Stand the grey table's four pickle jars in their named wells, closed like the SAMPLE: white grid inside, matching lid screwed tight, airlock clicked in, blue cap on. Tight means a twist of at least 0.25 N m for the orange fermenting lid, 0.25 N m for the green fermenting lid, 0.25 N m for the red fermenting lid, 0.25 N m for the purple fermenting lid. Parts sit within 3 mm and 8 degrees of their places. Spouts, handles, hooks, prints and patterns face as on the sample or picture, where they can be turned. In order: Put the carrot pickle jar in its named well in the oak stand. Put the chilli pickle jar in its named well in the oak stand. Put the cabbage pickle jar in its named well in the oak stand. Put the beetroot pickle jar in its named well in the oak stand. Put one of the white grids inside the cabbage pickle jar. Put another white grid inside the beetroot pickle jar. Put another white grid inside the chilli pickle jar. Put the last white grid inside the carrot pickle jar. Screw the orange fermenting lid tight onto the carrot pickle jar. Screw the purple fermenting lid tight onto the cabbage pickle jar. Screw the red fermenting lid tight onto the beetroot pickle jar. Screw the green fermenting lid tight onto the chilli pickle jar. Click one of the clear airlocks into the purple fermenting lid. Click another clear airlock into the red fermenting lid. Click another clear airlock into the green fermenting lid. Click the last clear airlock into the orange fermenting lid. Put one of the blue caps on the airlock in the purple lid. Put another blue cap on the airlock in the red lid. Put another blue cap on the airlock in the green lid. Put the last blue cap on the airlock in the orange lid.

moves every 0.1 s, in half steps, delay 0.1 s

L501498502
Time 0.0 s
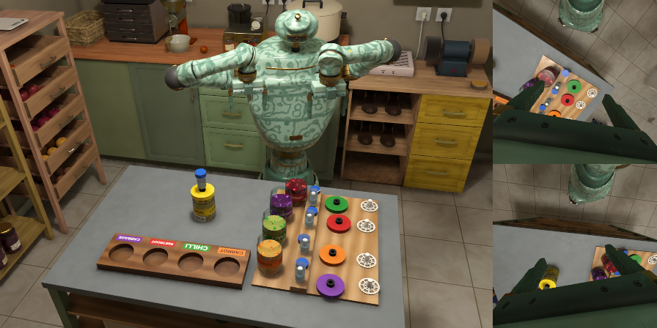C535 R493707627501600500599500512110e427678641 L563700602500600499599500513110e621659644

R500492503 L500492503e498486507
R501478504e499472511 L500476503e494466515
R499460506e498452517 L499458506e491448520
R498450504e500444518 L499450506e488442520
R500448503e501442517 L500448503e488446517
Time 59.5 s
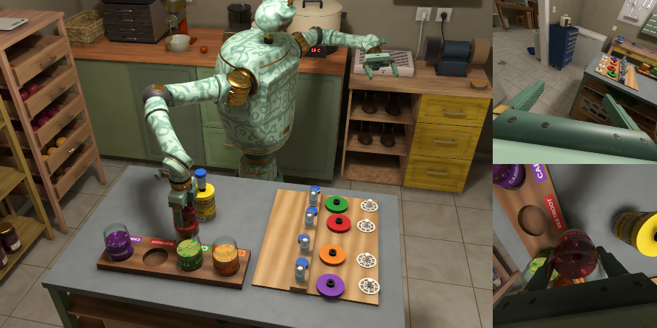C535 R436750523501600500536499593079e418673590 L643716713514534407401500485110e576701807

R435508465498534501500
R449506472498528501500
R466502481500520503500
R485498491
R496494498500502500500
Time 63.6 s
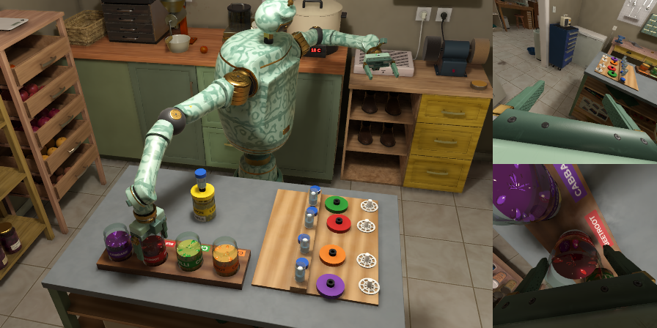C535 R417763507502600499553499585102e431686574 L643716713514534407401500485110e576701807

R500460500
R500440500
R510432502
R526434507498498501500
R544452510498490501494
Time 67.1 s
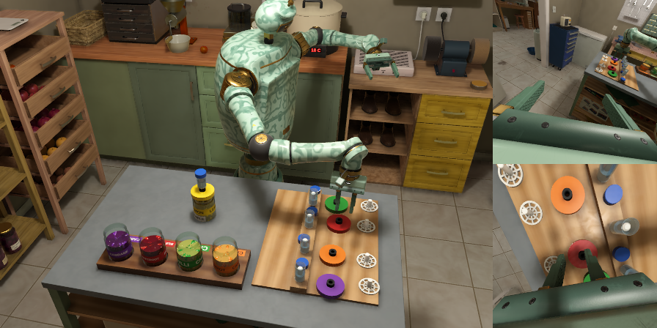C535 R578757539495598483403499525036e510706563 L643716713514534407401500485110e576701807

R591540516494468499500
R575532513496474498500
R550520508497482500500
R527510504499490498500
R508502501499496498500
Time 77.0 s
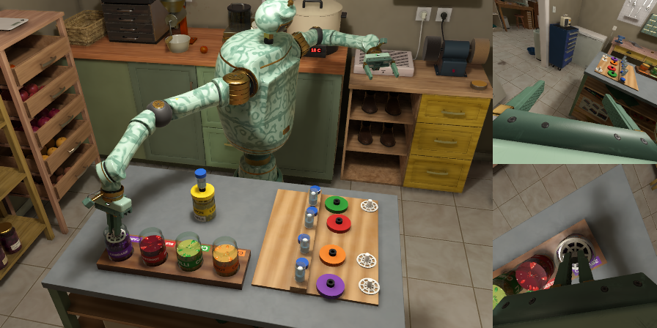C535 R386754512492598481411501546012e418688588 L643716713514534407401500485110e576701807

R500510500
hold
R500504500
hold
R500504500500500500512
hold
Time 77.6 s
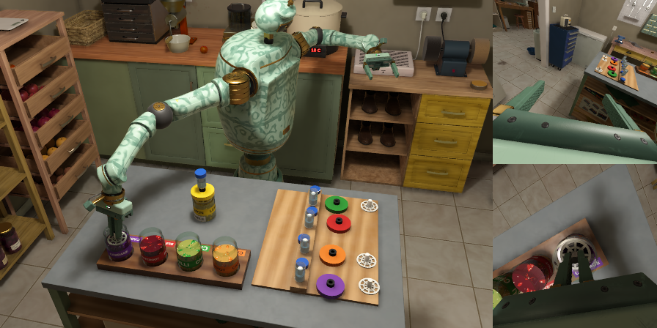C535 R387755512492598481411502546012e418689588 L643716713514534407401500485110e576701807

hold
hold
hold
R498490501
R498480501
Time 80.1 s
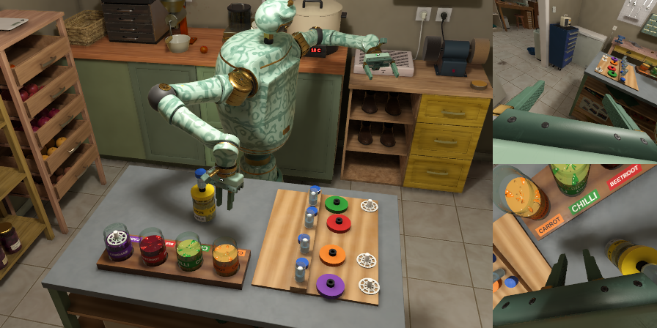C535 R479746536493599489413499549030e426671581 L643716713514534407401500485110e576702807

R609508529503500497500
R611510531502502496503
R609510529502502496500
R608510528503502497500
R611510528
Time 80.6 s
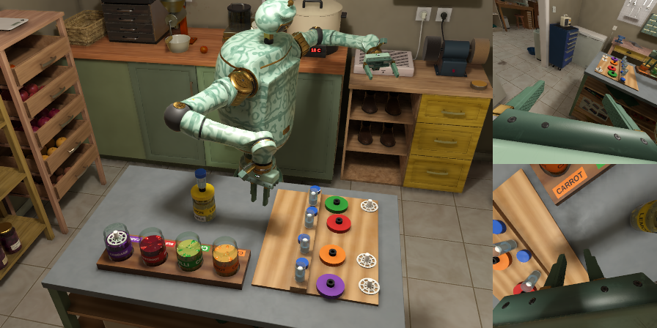C535 R511749544495600492414499550033e442683566 L643716713514534407401500485110e576702807

R609510529503502497500
R609508529
R609508529e601552472
R611508531503500497500e604544479
R612508530503502497500
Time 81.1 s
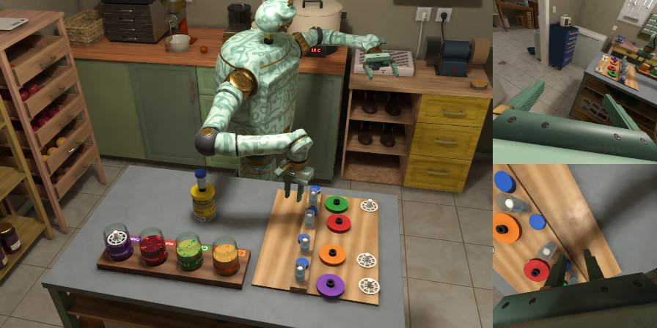C535 R537751551496600494414499551033e467699558 L643716713514534407401500485110e576702807

R609510529
R608510528500502497503
R608510531502500496500
R608512531502500496500
R607518529503502497500
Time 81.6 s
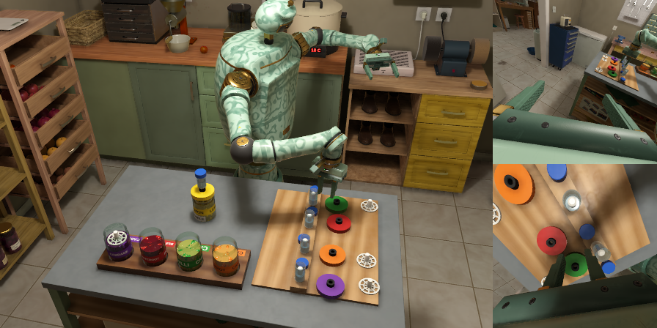C535 R566753559497600497415499552036e496707559 L643716713514534407401500485110e576702807

R605522528
R605528528502500496500
R602534527502500496500
R596538525
R587538522500502497500
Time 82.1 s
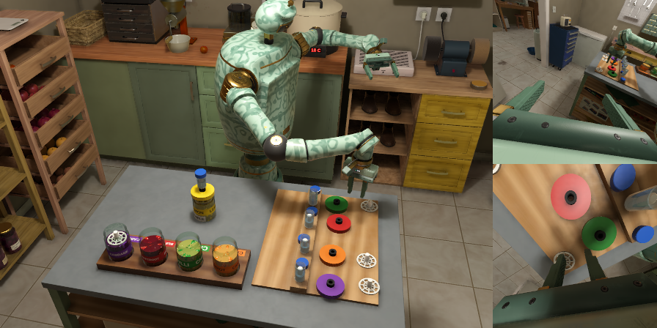C535 R596762567498600500415498553036e523711571 L643716713514534407401500485110e576702807

R564530515
R540518508
R517508502500500497500
hold
R499502498
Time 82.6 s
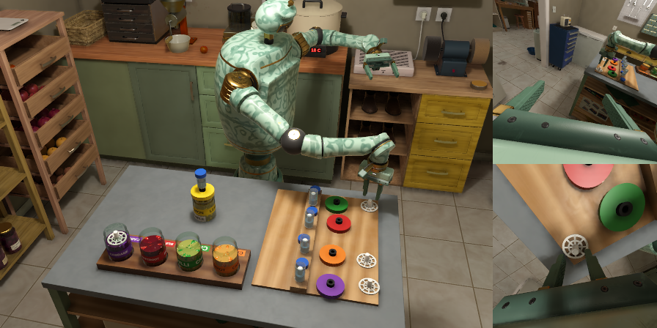C535 R604765569499600500416499554036e532711579 L643716713514534407401500485110e576702807

hold
hold
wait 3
R500508500499500498500
R500520503500500497500
R500532503500498497500
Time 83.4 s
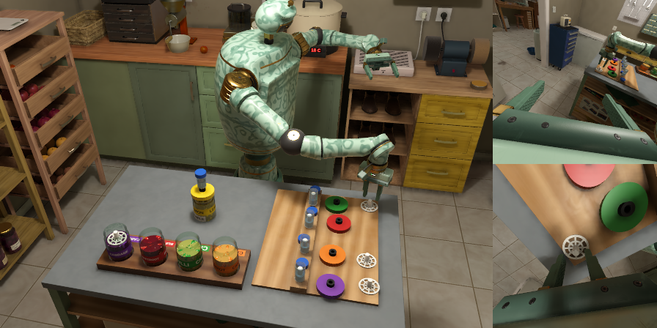C535 R604768569500600500415500553036e532713579 L643716713514534407401500485110e576702807

R498536501
R498530501
R500518500
hold
hold
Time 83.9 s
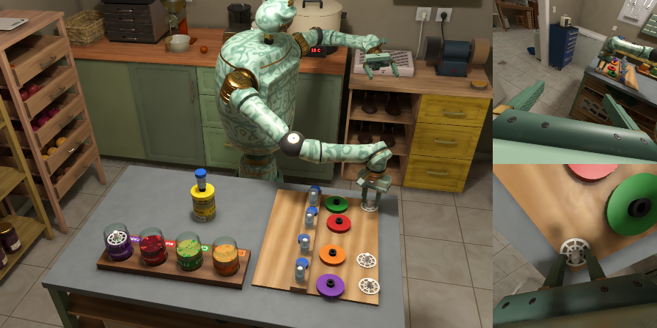C535 R604774569501600500415501553036e532716580 L643716713514534407401500485110e576702807

hold
R498500501500500500464
hold
hold
hold
hold
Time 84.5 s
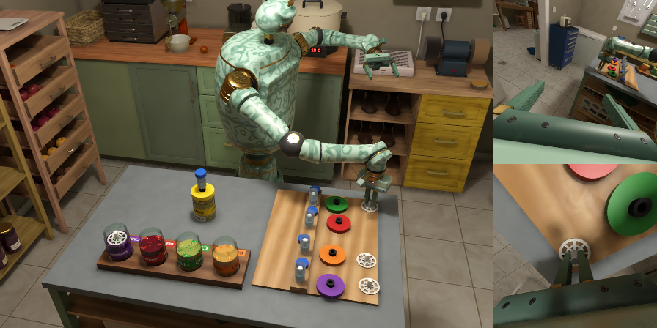C535 R604774569501600500415501553012e532716580 L643716713514534407401500485110e576702807

hold
hold
hold
R497498500
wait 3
R500488500
R496474498
R476464493
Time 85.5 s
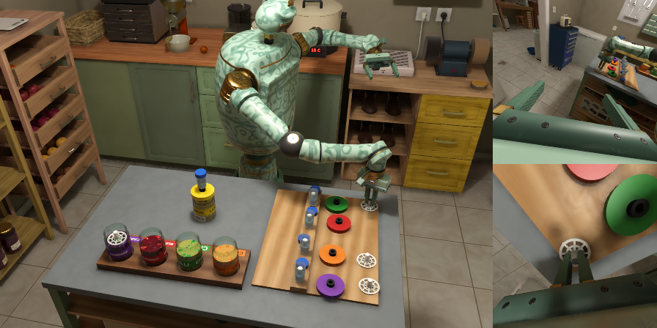C535 R603771569501600500415501553012e531715579 L643716713514534407401500485110e576702807

R453458487
R429456476
R412458468
R404458468
R404458468
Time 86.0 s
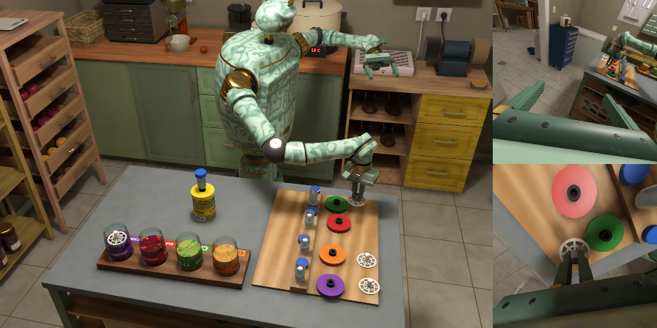C535 R585761563502600499415502553012e512712566 L643716713514534407401500485110e576702807

R404458468
R404458468
R404456468501498502500
R402456469
R402460469
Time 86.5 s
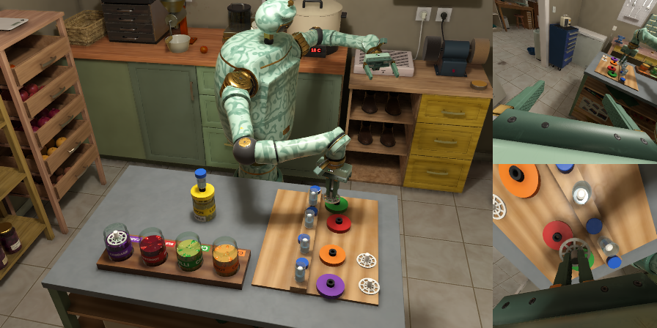C535 R560750555502600499415502552012e487705557 L643716713514534407401500485110e576702807

R401462467
R400466466
R400470466
R400476466501498502500
R397482466
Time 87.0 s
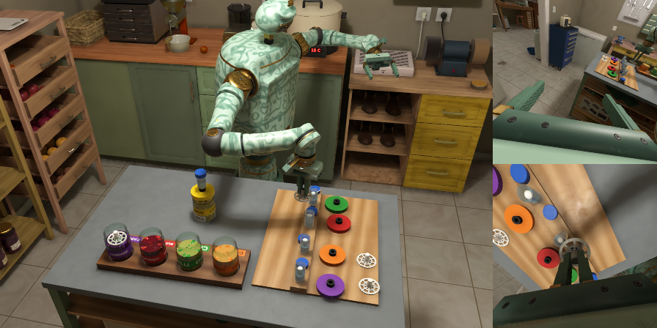C535 R534742546501600500414501551012e462695558 L643716713514534407401500485110e576702807

R397488466
R394494465
R397496466
R396498464500500503500
R397498466
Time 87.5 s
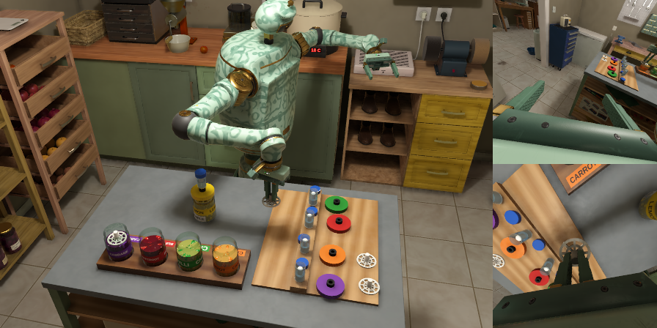C535 R507740537501600500414501551012e441682567 L643716713514534407401500485110e576702807

R395498467500498500500
R395498467500498500500
R397498466
R398500467e465486533
R397500466
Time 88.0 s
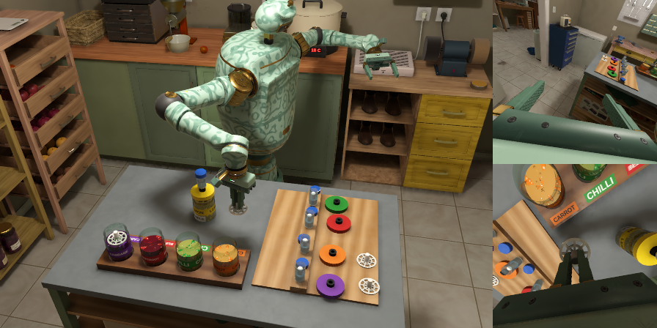C535 R477740527501600500414501550012e428673578 L643716713514534407401500485110e576702807

R397500466
R397502466
R397502466500498503500
R395502467
R398502467
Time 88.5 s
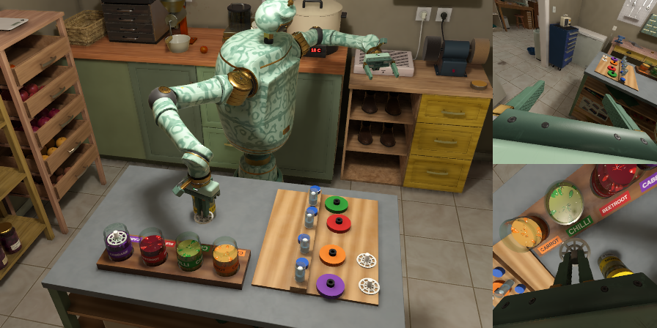C535 R452741519500600500413500550012e423672584 L643716713514534407401500485110e576701807

R397502466
R397502466
R400502466
R407502468
R415502472498498501500
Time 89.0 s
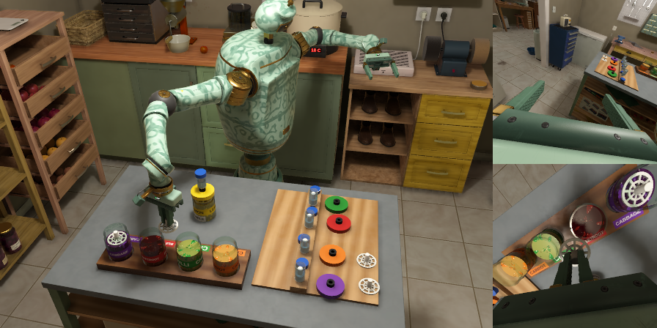C535 R423742509501600500413501550012e424676582 L643716713514534407401500485110e576701807

R438500478
R460500486
R482500491
R495500497
hold
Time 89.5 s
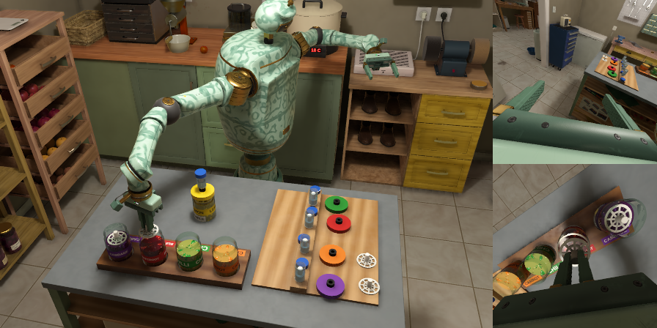C535 R416742507500600499413501549012e427679578 L643716713514534407401500485110e576701807

hold
hold
hold
hold
R502500499
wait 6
R503506500502500499500
R503514500
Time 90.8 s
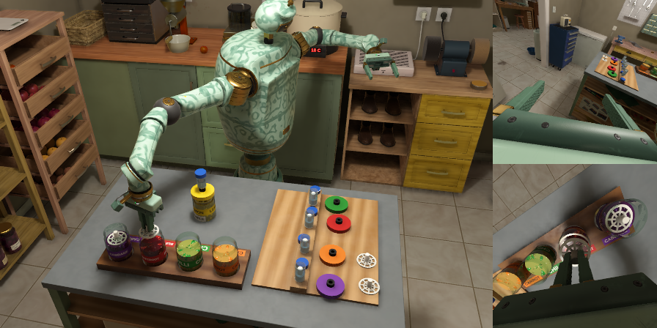C535 R416743507501600499413501549012e427679578 L643716713514534407401500485110e576701807

R503518500500500497500
R500520500
R498522501
R498526501
R500530500
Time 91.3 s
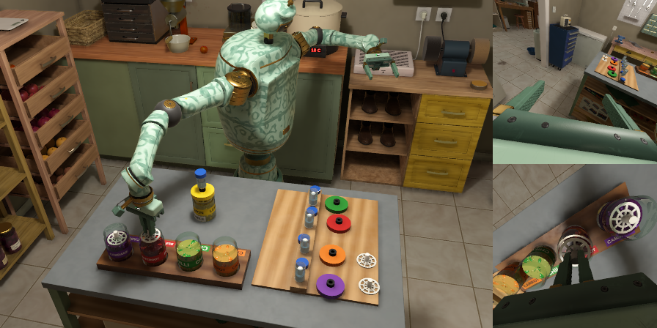C535 R416749507502600500413502549012e428681577 L643716713514534407401500485110e576701807

R500530500
R500528500
R500524500
R500514500
hold
